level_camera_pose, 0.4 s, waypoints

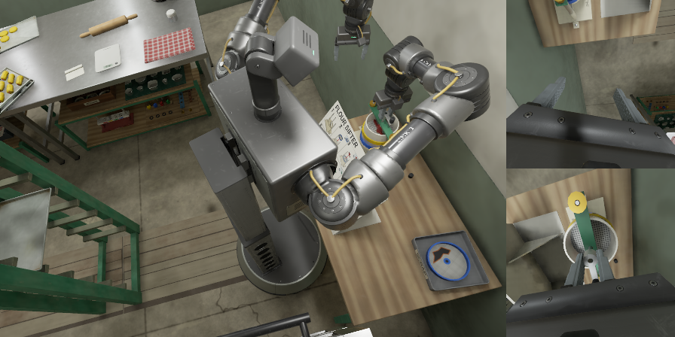R 353 919 686, 0 100 0, 98 0 22, 23. L 250 841 923, 0 100 0, -99 0 11, 89. Base. Camera 1154, -13 87 47, 99 15 0
R588730421500600500598500522023 L563710481500600500401500511089 B500500500

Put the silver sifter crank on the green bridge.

R588737422500600500598500522000
